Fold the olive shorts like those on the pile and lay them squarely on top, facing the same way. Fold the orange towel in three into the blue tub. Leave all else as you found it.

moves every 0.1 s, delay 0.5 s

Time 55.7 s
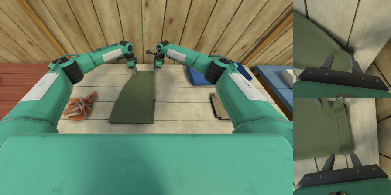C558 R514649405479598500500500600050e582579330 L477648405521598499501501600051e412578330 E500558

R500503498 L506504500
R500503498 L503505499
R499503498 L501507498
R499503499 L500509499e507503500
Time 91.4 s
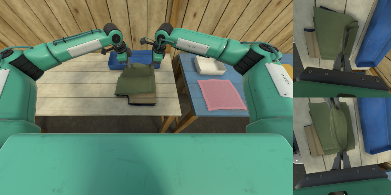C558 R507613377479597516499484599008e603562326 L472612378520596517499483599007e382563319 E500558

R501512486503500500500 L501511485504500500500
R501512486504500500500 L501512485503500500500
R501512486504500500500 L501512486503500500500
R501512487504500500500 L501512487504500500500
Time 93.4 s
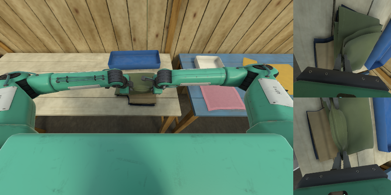C558 R508640351479590538499461592007e612578319 L473639353521590539499461592007e373579309 E500558

R500503497 L500503497
hold
hold
hold
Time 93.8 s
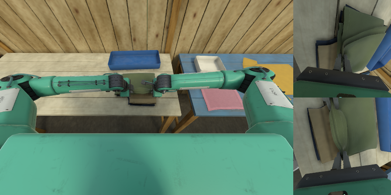C558 R508644349479589540499459591007e612581319 L473644351521589541499458591007e373581308 E500558

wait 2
R501500500
hold
R500499499
hold
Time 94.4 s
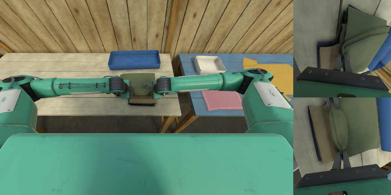C558 R508646348479589541499458591007e612582318 L473645350521589541499458591007e372582308 E500558

R500499499
R500500498 L500500498
R500502494 L500502496
R501503491501500500500 L500503495501501500500
R501504490 L501504495
R500504491 L501503495
R500502495 L500502496
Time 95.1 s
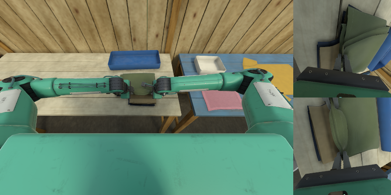C558 R508647348479589541499458591007e612582318 L473645350521589541499458591007e373582308 E500558

R501500499499500500512 L500501499499500500513
R501498502497500500500 L500499502497500500500
R500496504496500500525 L500497505495500500525
R500496505494500500500 L500496505494500500500
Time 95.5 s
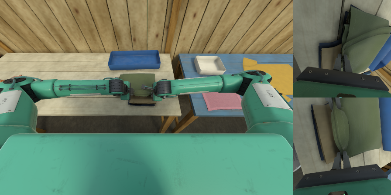C558 R509648345479588542499457590007e612584318 L474647348521588542500457590007e372583307 E500558

R500496504493500500518 L501495504494500500518
R500495504492500500500 L501495504493500500500
R500495503491500500517 L500496504491500500518
R500496503491500500500 L500496504491500500500
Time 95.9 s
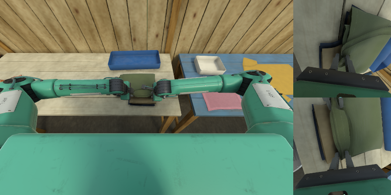C558 R509648345479590539499460592030e612584318 L473647349521590539500460592031e372583307 E500558

R500498502491500500516e496494504 L500496503491500500516
R500498502491500500500 L500498502491500500500
R500498501492500500500 L500499501492500500500
R501500499494500500500 L500499499494500500500
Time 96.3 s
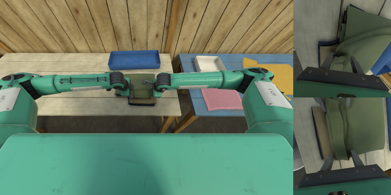C558 R509647348479594528499471596066e612581319 L474646351521593529500470596066e374581309 E500558

R501500498496500500500 L500499498496500500500
L500500498
hold
hold
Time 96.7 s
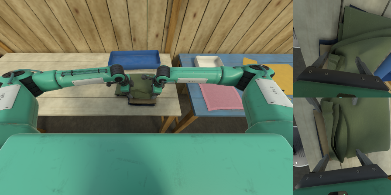C558 R508646349479597515499484599090e610578320 L473645352521597516500484599090e375579311 E500558

hold
hold
hold
hold
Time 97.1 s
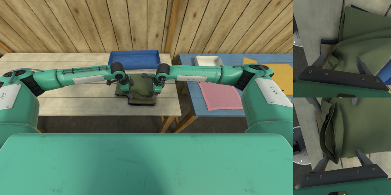C558 R509646349479597510499489599090e610578320 L473645352521597511500489599090e376579312 E500558

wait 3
R500500498 L501499498499500500500
R500501495498500500500 L501501495498500500500
R500503491496500500500 L500502492496500500500
R500503490495500500500 L500503490495500500500
R500503490495500501500 L500503490496500500500
R500502490496500501500 L501502489496500501500
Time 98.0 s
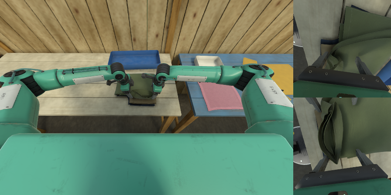C558 R509646349480597510499489599090e610578320 L473645352521597511500489599090e376579312 E500558

R501502489496500500500 L501502489495499501500
R501501489 L500501490e501499501
R500501490 L500501490e498499499
R500501490 L500500490e497500498
